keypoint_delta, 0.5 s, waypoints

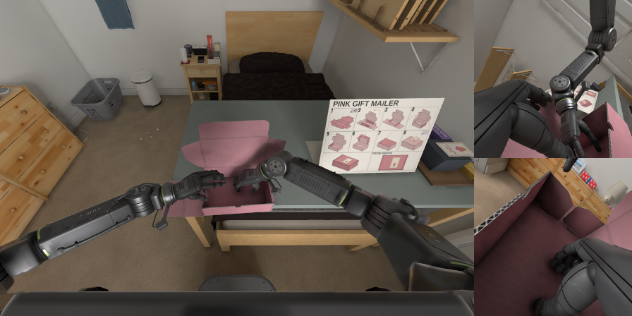R 37 622 328, -1 100 0, -100 -1 10, 47, tips 13 12 103, 18 71 105, 4 71 105, -10 74 102, -23 75 92. L -72 497 259, 71 66 25, -63 75 -21, 81, tips 14 9 103, 18 -88 105, 3 -90 106, -11 -90 102, -24 -88 86. Base. Head 0 52. Camera 1436, 0 79 62, 100 0 0

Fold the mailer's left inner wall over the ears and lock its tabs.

R502509499506501499494501500t500496501i500500501m500501501r500500500l500501500 L433517443508480554463462585t499502500i500499500m500500500l500500500 B500500500
